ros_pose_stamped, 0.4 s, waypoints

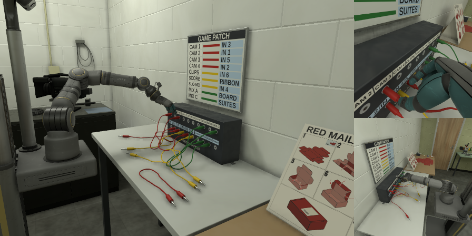R 615 36 182, 56 18 -81, 21 -98 -7, 17, tips 13 18 105, 13 60 105, 5 36 62. Base. Camera -21 -1065 459, 50 83 -24, 86 -51 1
pose: {position: {x: 0.6149, y: 0.0362, z: 0.1815}, orientation: {x: -0.947, y: -0.090, z: -0.300, w: 0.065}}
gripper: {position: 0.0172}
thumb: {thumb_x: 0.0125, thumb_y: 0.0184, thumb_z: 0.1047}
index: {index_x: 0.0127, index_y: 0.0601, index_z: 0.1054}
middle: {middle_x: 0.0054, middle_y: 0.0363, middle_z: 0.0619}
base: {forward: 0.0000, left: 0.0000, turn_left: 0.000}

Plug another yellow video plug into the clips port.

pose: {position: {x: 0.5407, y: 0.0002, z: 0.1792}, orientation: {x: -0.898, y: -0.328, z: -0.226, w: 0.188}}
thumb: {thumb_x: 0.0126, thumb_y: 0.0180, thumb_z: 0.1049}
index: {index_x: 0.0127, index_y: 0.0598, index_z: 0.1053}
middle: {middle_x: 0.0055, middle_y: 0.0364, middle_z: 0.0622}
base: {forward: 0.0001, left: 0.0001, turn_left: 0.000}
